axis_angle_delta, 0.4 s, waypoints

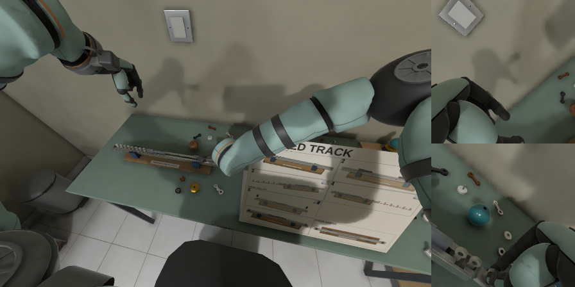R 456 42 72, 0 8 -100, 99 -14 -2, 0, tips 13 30 104, 14 41 105, 6 38 53. L 433 280 336, 0 0 -100, -99 -12 0, 14, tips 13 -21 104, 13 -58 105, 6 -37 62. Base. Head 11 41. Camera 165 19 538, 61 15 -78, 20 -98 -3

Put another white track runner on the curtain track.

right position: 0.0 0.5 0.0; rotation: 0.97 -0.22 0.00 1.0; thumb: 0.2 0.8 -0.3; index: 0.0 -0.3 -0.1; middle: 0.0 0.0 0.0
left position: 0.0 0.0 0.0; gripper: 1.4; thumb: 0.0 0.0 0.0; index: 0.0 0.1 0.0; middle: 0.0 0.0 0.0
base: 0.0 0.0 0.0
head: -0.1 0.0
